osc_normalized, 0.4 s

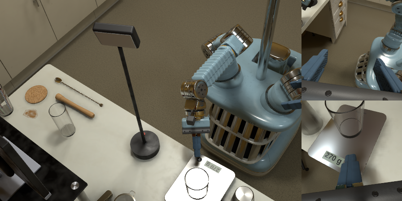R 646 91 815, 58 44 -69, 61 -80 0, 0. L 324 260 917, 17 -77 -62, -98 -17 -6, 94. Camera 1177 488 2011, -41 -45 -79, -62 78 -12

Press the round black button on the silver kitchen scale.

[-0.008, 0.029, -0.127, 0.000, 0.000, 0.000, 1.00, -0.001, 0.001, 0.000, 0.000, 0.000, 0.000, -1.00]
